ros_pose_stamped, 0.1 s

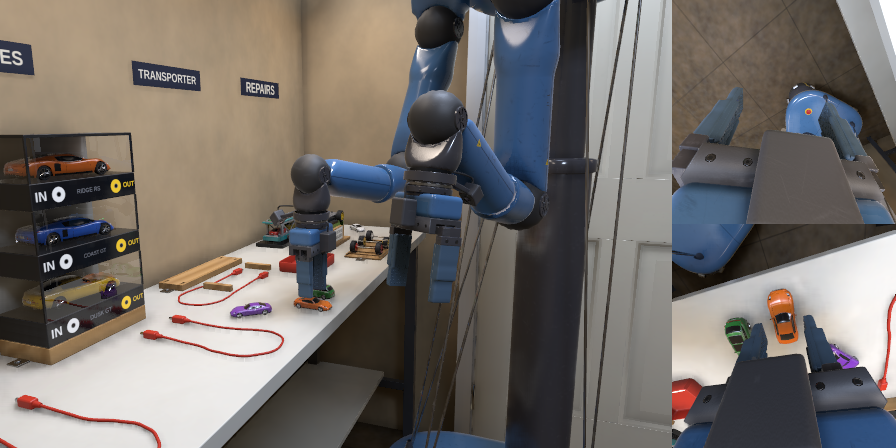R 426 87 43, 0 0 -100, 55 84 0, 46. L 312 413 144, 14 11 -98, 29 -96 -7, 94. Base. Camera 508 1064 356, -13 -97 -19, -99 13 -1
right_pose: {position: {x: 0.4261, y: 0.0870, z: 0.0433}, orientation: {x: 0.285, y: 0.958, z: 0.000, w: 0.001}}
right_gripper: {position: 0.0464}
left_pose: {position: {x: 0.3116, y: 0.4132, z: 0.1436}, orientation: {x: -0.986, y: -0.142, z: -0.075, w: 0.047}}
left_gripper: {position: 0.0940}
base: {forward: 0.0000, left: 0.0000, turn_left: 0.000}

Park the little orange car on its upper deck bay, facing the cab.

right_pose: {position: {x: 0.4257, y: 0.0873, z: 0.0270}, orientation: {x: 0.285, y: 0.958, z: 0.000, w: 0.002}}
left_pose: {position: {x: 0.3118, y: 0.4132, z: 0.1435}, orientation: {x: -0.986, y: -0.142, z: -0.075, w: 0.047}}
base: {forward: 0.0001, left: 0.0001, turn_left: 0.000}
